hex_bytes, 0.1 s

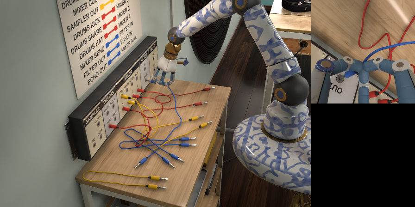R -14 799 1349, -28 95 11, -14 7 -99, 0, tips 0 -8 134, 7 5 134, -6 5 134. Base. Camera 896, -3 56 83, 100 5 0

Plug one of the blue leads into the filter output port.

7C97EE813800800800FFF800800800800800800800800800800800800
